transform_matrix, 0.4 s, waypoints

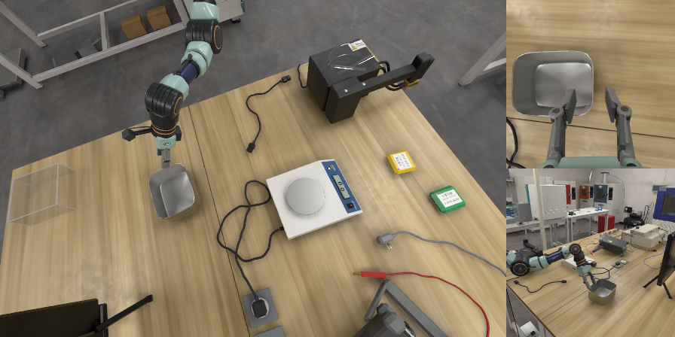R 519 -397 134, 10 -49 -87, -99 -13 -5, 44. Base. Camera 946 -134 766, -41 0 -91, 32 94 -14
matrix: 0.088 -0.991 0.104 0.519 -0.862 -0.128 -0.491 -0.397 0.499 -0.046 -0.865 0.134; gripper: 0.044
base: 0.000 0.000 0.000

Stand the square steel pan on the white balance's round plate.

matrix: 0.088 -0.991 0.104 0.518 -0.862 -0.128 -0.491 -0.397 0.500 -0.047 -0.865 0.118
